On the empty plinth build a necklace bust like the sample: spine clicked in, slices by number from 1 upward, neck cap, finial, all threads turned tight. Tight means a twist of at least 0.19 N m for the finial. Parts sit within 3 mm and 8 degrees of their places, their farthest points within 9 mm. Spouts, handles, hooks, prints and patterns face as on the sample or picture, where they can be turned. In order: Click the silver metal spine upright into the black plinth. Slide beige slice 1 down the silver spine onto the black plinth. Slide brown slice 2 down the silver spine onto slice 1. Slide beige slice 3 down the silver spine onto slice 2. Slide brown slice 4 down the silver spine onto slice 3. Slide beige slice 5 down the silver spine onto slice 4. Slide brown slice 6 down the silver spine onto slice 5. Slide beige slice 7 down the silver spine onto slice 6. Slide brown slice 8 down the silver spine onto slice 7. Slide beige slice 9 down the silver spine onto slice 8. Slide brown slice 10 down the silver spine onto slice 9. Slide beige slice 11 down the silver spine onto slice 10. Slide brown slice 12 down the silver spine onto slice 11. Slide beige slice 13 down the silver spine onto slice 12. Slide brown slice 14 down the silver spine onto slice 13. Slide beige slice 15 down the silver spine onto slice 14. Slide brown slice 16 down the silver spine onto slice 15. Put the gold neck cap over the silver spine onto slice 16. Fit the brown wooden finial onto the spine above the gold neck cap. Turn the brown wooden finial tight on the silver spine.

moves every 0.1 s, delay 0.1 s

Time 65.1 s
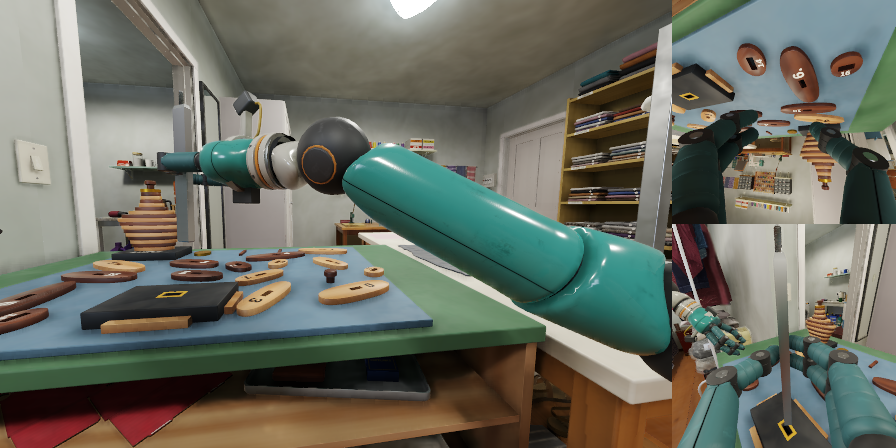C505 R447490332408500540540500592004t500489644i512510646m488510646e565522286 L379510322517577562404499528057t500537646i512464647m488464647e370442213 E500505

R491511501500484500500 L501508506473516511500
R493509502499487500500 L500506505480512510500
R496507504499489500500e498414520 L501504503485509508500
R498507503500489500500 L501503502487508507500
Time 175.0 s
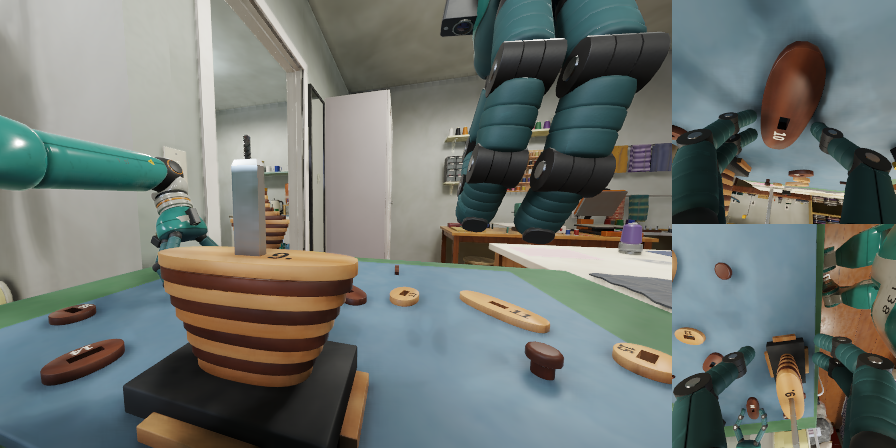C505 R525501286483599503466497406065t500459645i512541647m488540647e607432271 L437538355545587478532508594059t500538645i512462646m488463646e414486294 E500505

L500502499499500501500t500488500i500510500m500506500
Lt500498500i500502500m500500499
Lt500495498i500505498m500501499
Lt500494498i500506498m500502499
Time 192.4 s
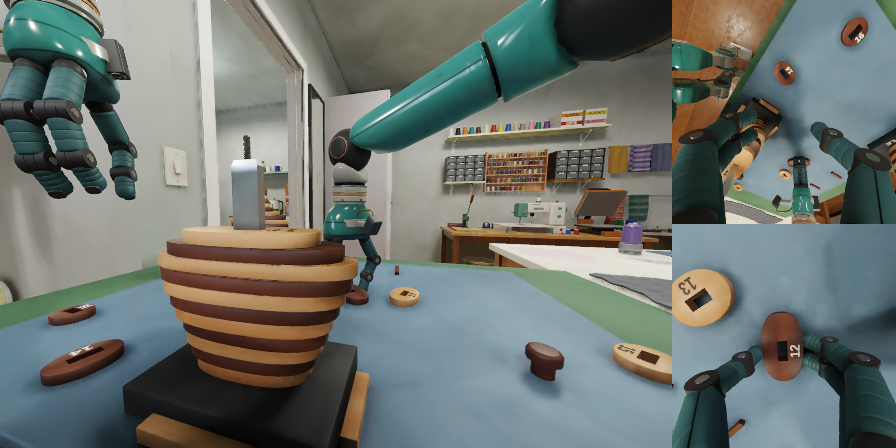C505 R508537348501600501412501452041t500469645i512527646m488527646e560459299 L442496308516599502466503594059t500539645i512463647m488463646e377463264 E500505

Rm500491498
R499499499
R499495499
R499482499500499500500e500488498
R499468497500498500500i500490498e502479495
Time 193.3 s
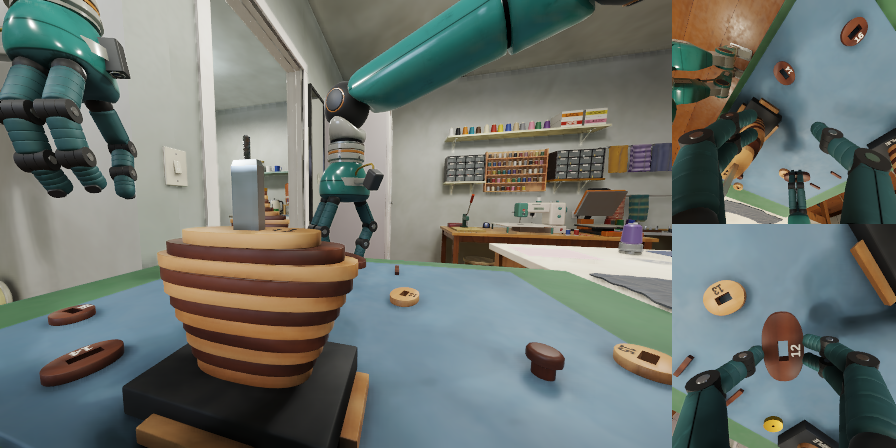C505 R505517343500600501418500443041t500470645i512528647m488528646e562448296 L442496308516599503466503594059t500539645i512463647m488463646e377463264 E500505

R485438465500480500500e501466485
R484440464499480500500e500470484
R483442461499479500500e495472485
R481450457499479500500e495476485
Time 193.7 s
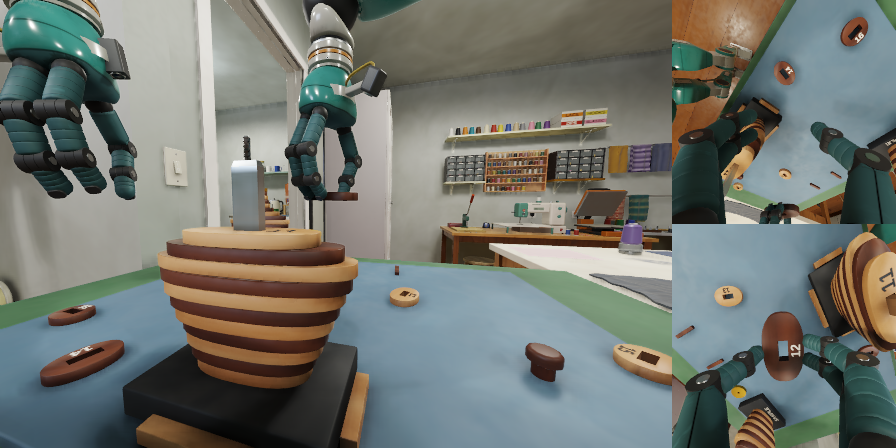C505 R499492328499600500437500422041t500470645i512528647m488528646e563433290 L442496308516599503466503594059t500539645i512463647m488463646e377463264 E500505

R478465449499479500500e494480487
R476483443499480500500e493485490
R479502451499484500500e494493495
R486515466499490500500e495500500
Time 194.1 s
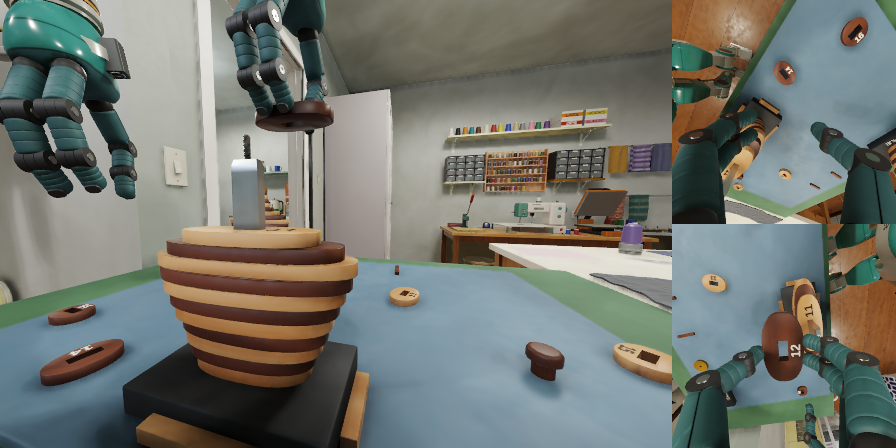C505 R490476306500600500464500407041t500470645i512528647m488527646e561424284 L442496308516599503466503594059t500539645i512463647m488463646e377463264 E500505

R493514483499495500500
R497507495
R500503500
hold
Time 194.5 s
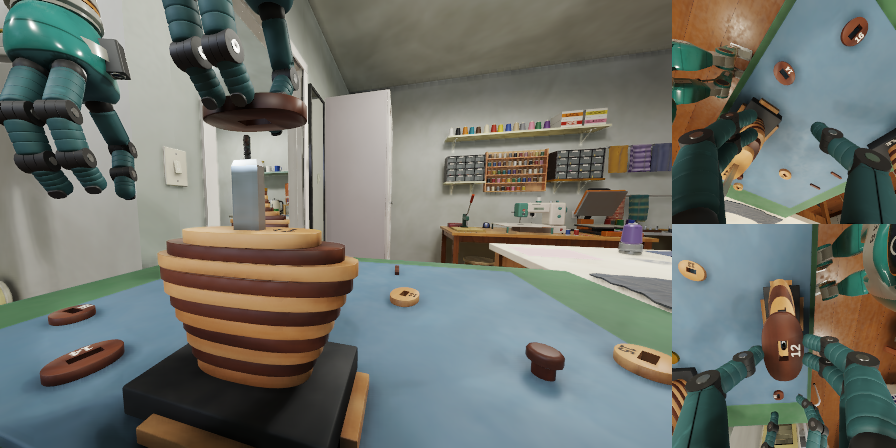C505 R486481297500600499474499404041t500470645i512528647m488527646e559424284 L442496308516599502466503594059t500539645i512463647m488463646e377463264 E500505

hold
hold
R496502501
R492503502500499499500
R493504501
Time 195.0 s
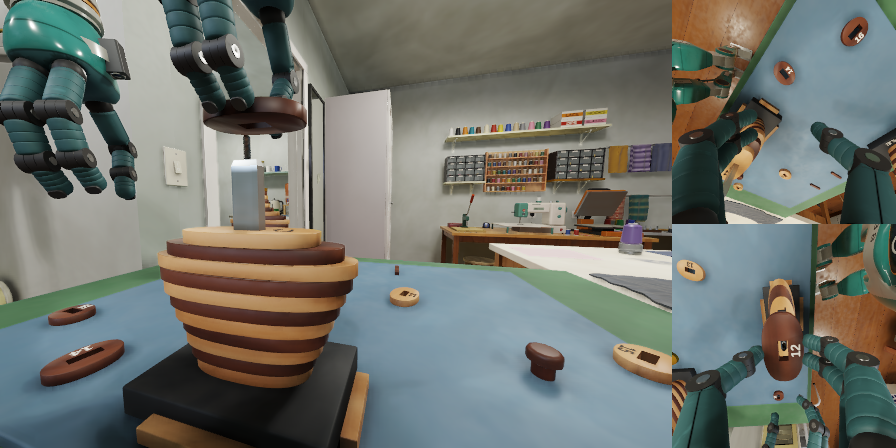C505 R485481297500600499474499404041t500470645i512528647m488527646e559425284 L442496308516599503466503594059t500539645i512463647m488463646e377463264 E500505

R498505501
R501510500
R501516500
R500518500e499503502
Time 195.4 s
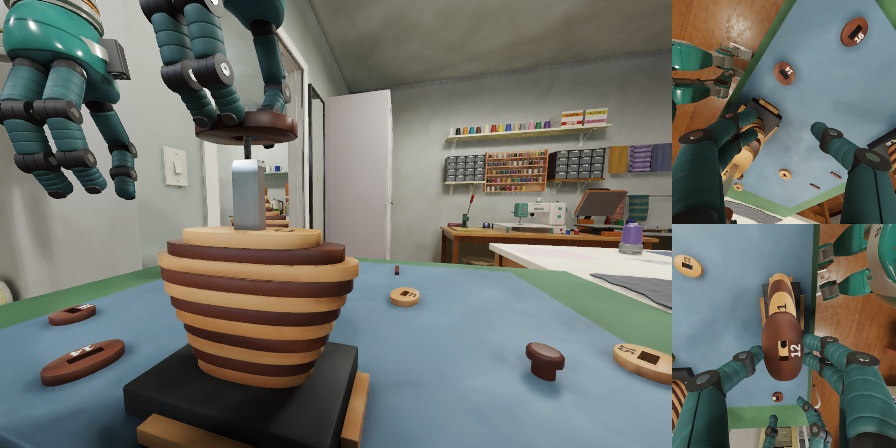C505 R484484297501600499474499403041t500470645i512528647m488527646e557426285 L442496308516599503466503594059t500539645i512463647m488463646e377463264 E500505

R499519500e499503502
R499524499
R500531499
R501528499
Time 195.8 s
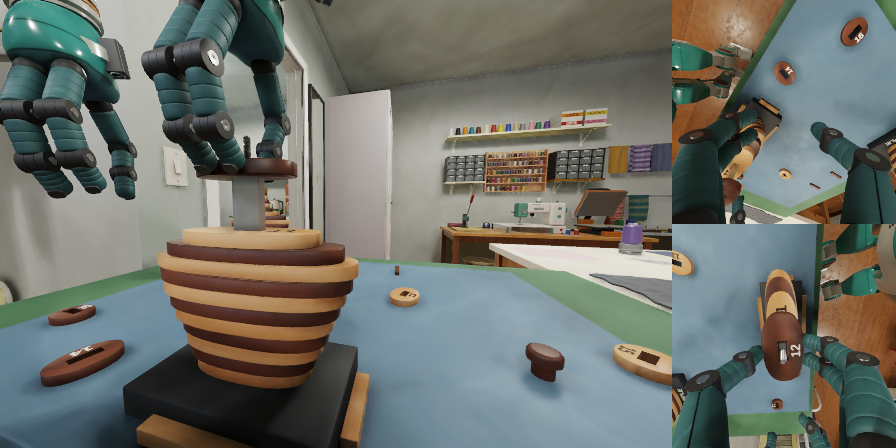C505 R484493297501600499474499403041t500470645i512528647m488527646e557429287 L442496308516599503465503594059t500539645i512463647m488463646e377463264 E500505

R500519500t500509498i500492498m500493499
R500509500t500503499i500497499m500498499
R500503499t500499500i500501500m500501500
Rt500498500i500502500m500502500
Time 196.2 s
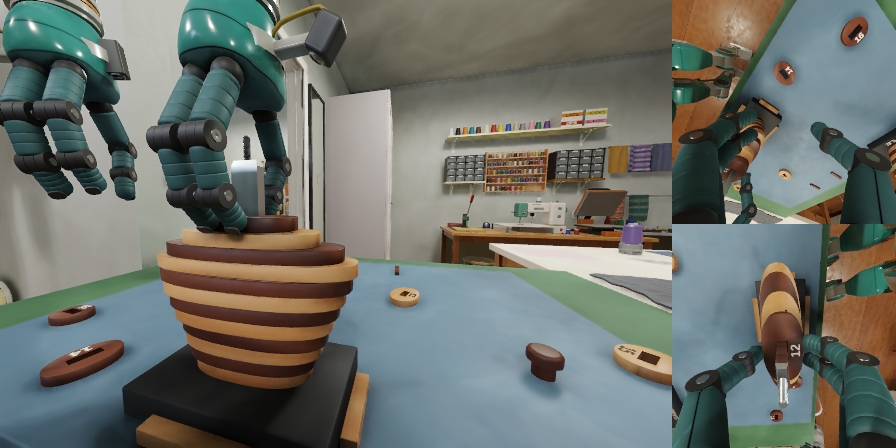C505 R484502297501600499474499403042t500469645i512528647m488528646e556433289 L442496308516599503466503594059t500539645i512463647m488463646e377463264 E500505

R500500500t500497500i500504500m500503500
Rt500496500i500505500m500505500
Rt500496500i500506500m500505500
Rt500498500i500504500m500504500
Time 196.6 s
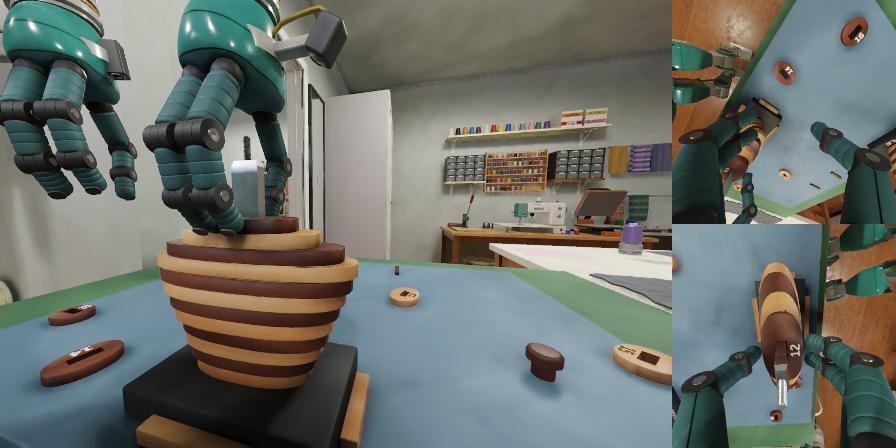C505 R484502297501600499474499403050t500465645i512532647m488532646e556433289 L442496308516599503466503594059t500539645i512463647m488463646e377463264 E500505

hold
hold
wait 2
R512492497t500501500i500499500
R524484495500501500500e524488493
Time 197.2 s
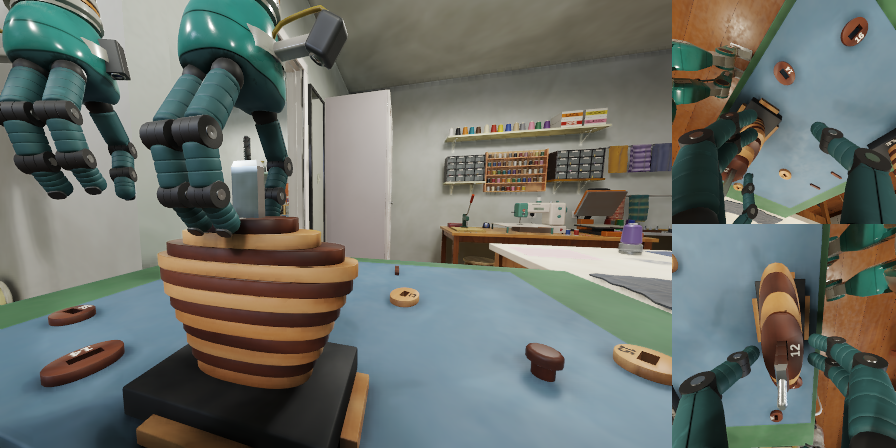C505 R484502297501600499474499403054t500464645i512535646m488534646e557433289 L442496308516599503466503594059t500539645i512463647m488463646e377463264 E500505

R534480498500505500500e533486490
R539481505500512500500e537489489
R539488523500526499500e533494491
R537496541500540499500e525500495
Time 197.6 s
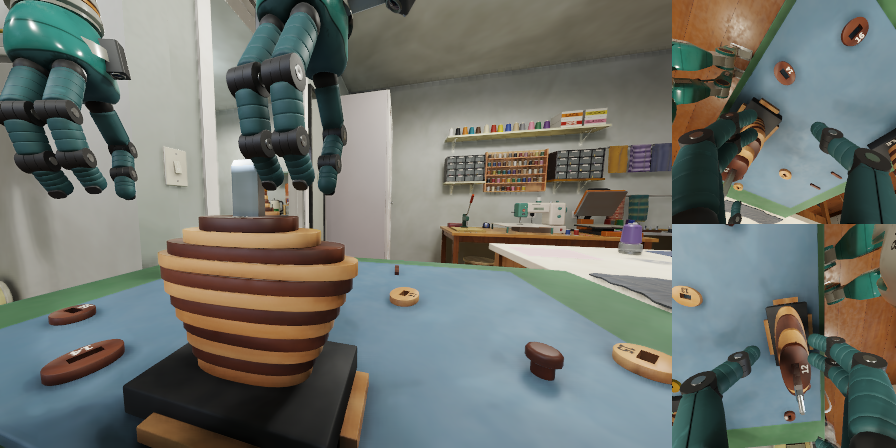C505 R499493298500600499462499408053t500465645i512534646m488534646e570428286 L442496308516599502466503594059t500539645i512463647m488463646e377463265 E500505

R535503549499546500500e519504498
R534509550499547500500e515505499
R532516547500547500500e510506501
R529524543501547499500
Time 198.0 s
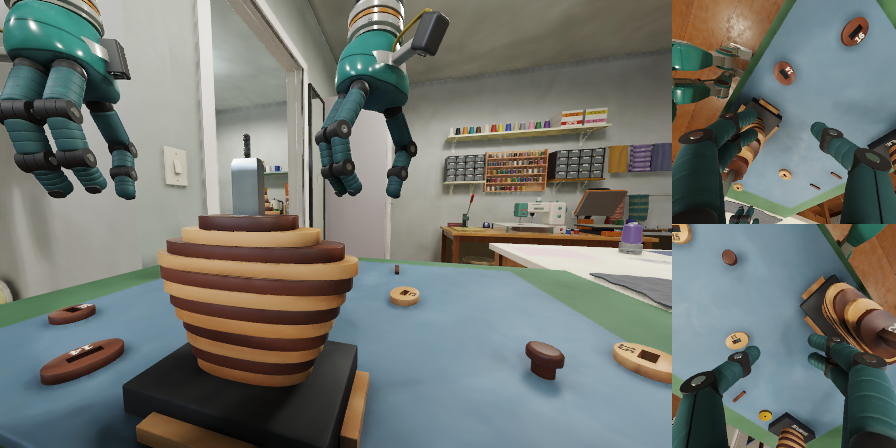C505 R514495318499600498412498452053t500465645i512534646m488534646e579429284 L442496308516599502466503594059t500539645i512463647m488463646e377463264 E500505

R526534539501547499500
R525542536501547500500e501517510
R523545534501546500500e499518510
R521545531501542500500e496520512
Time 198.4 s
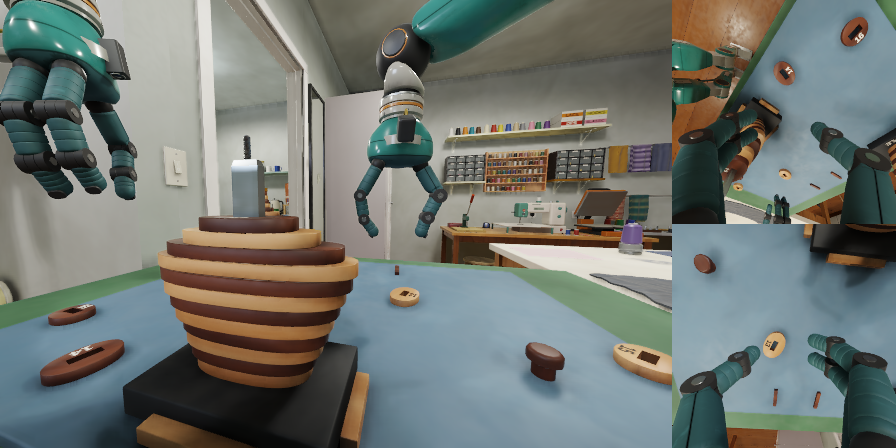C505 R525511335499600500402499520053t500465645i512534646m488534646e581435287 L442496308516599503465503594059t500539645i512463647m488463646e377463264 E500505

R516543523500532500500e496521511
R510535515501521500500e496516508
R505524507501510499500
R501508502501503500500
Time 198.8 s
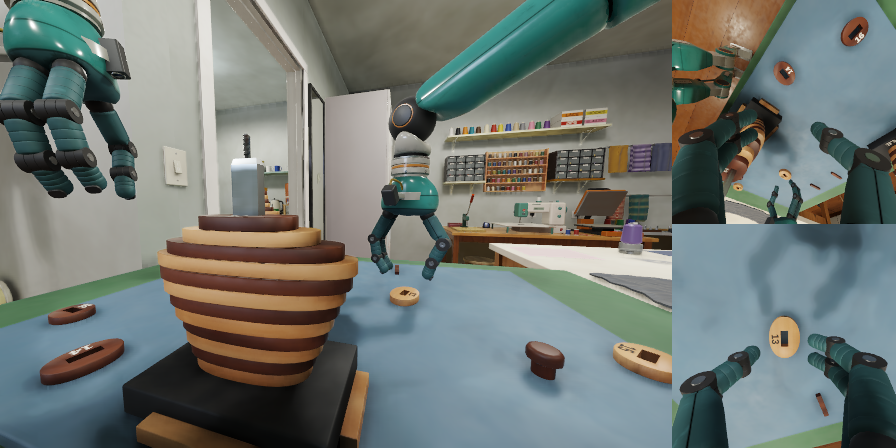C505 R531527344499600500419499559053t500465645i512534646m488534646e579443292 L442496308516599502466503594059t500539645i512463647m488463646e377463264 E500505

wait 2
R500500500
hold
R500501500
R500507499
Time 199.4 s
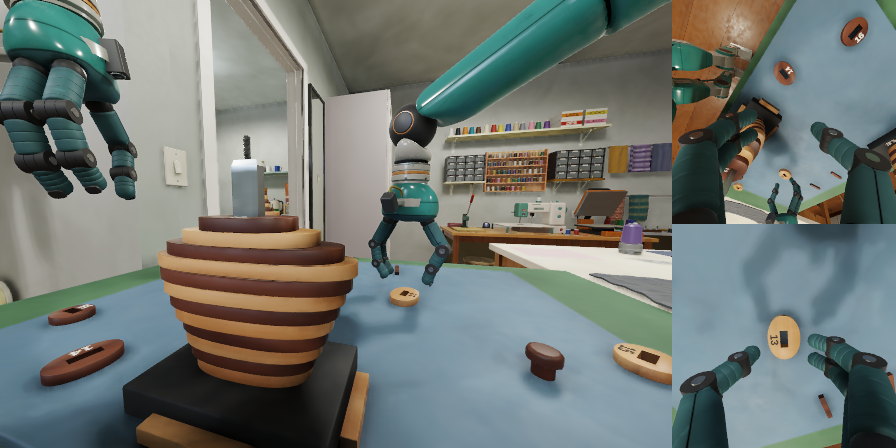C505 R532529344499600501420499559053t500465645i512534647m488534646e579444292 L442496308516599503466503594059t500539645i512463647m488463646e377463264 E500505

R499513498500499499500
R500515497
R500513498
R500511500
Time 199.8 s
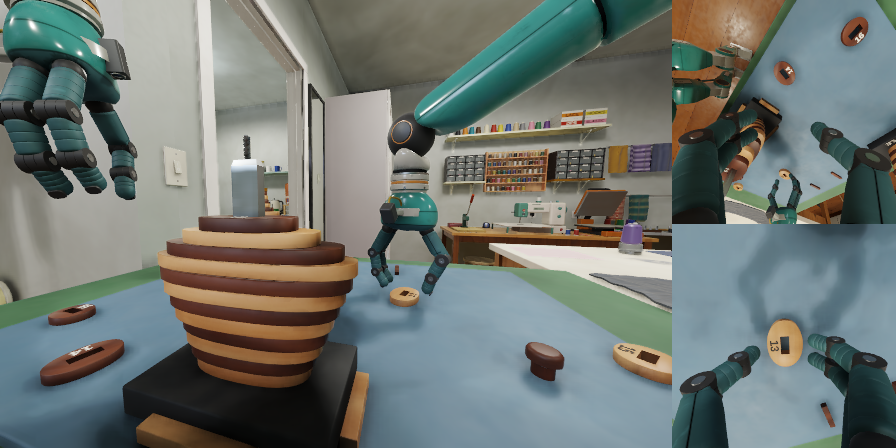C505 R532533344500600501419500559053t500465645i512534646m488534646e578446293 L442496308516599502466503594059t500539645i512463647m488463646e377463264 E500505

R500510500
R500506500
hold
hold
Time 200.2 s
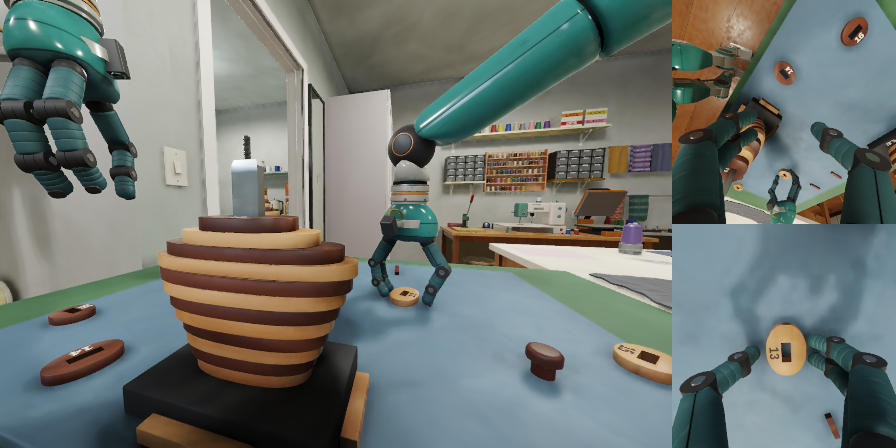C505 R532537344500600501419500559053t500465645i512534646m488534646e578448294 L442496308516599503466503594059t500539645i512463647m488463646e377463264 E500505

Rt500508500i500492500m500492500
Rt500512500i500488500m500488500
Ri500488500
Rt500503499i500499500m500499500
Rt500508498i500498499m500498499
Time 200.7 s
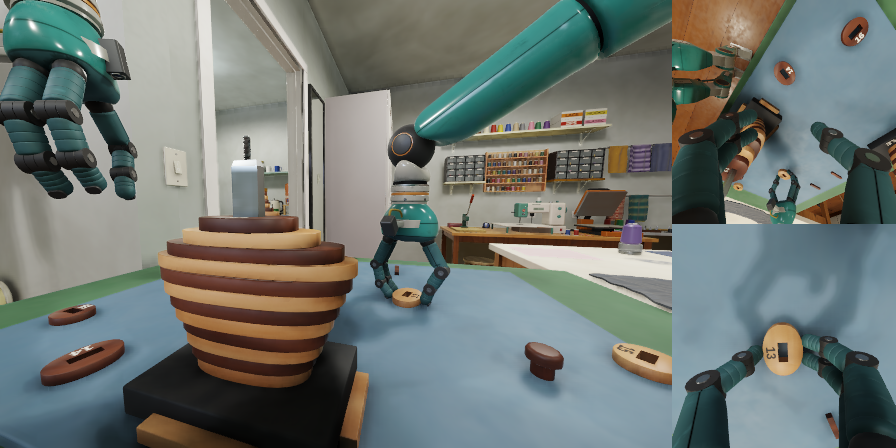C505 R532536344501600501419500559041t500469646i512526647m488526647e578448294 L442496308516599503466503594059t500539645i512463647m488463646e377463265 E500505

Rt500513496i500494498m500494498
Rt500515496i500493498m500492498
Ri500492498m500491498
hold
R499499500
R499495500
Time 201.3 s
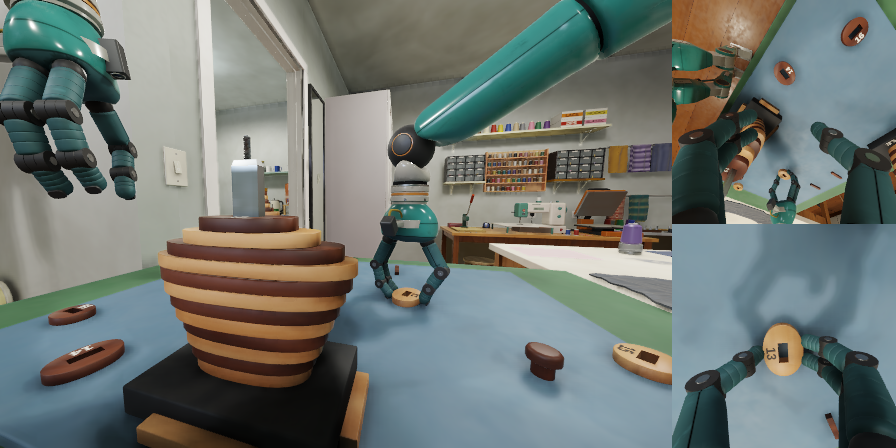C505 R532537344500600501419500559039t500470645i512526646m488526646e578448294 L442496308516599503466503594059t500539645i512463647m488463646e377463265 E500505

R499484500500501500500
R498471498500503500500e499484495
R491459491500508500500e497472490
R482451483500514500500e494469488
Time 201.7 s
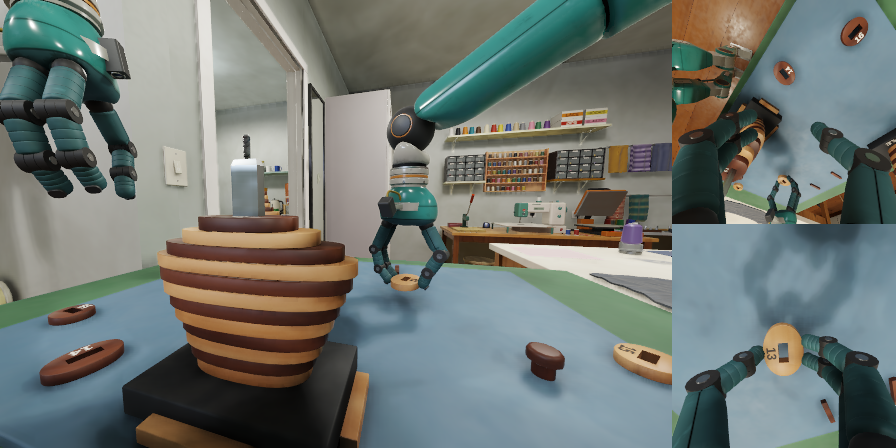C505 R531528343500600501421500561039t500471645i512526646m488526646e579445293 L442496308516599503466503594059t500539645i512463647m488463646e377463264 E500505

R474448476500520500500e491466485
R471449473499524500500e487465483
R469449470499526500500e483465482
R468448470500526500500e482466480
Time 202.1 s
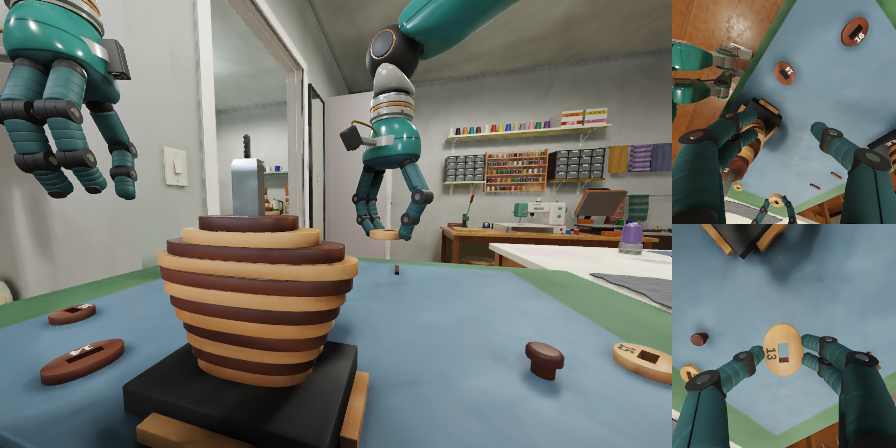C505 R520506332500600501444499583039t500471645i512526646m488526646e575430286 L442496308516599502466503594059t500539645i512463647m488463646e377463264 E500505

R468449470500527500500e484474483
R468450470499527500500e487483488
R466453468499527501500e488491494
R462459464500527501500e484495498
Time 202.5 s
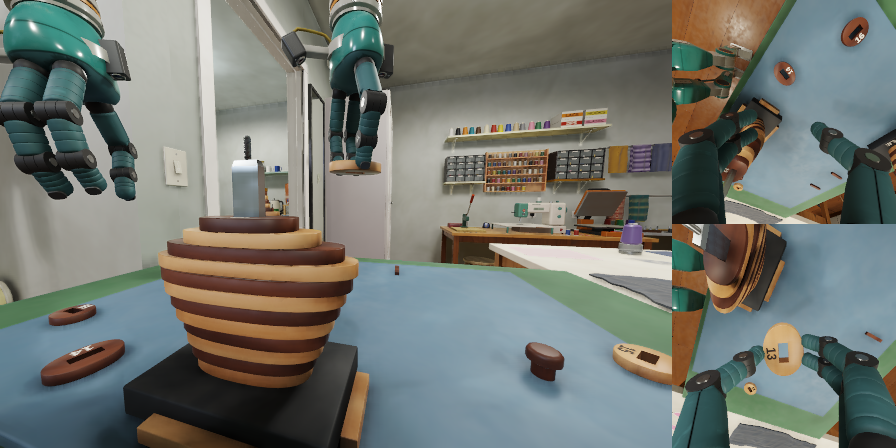C505 R506484319500600501480499598039t500471645i512526646m488526646e568419279 L442496308516599502466503594059t500539645i512463647m488463646e377463264 E500505

R458475460500527500500e479498500
R457490459499526500500e474499500
R464506466499521500500e478503503
R476516477500514501500
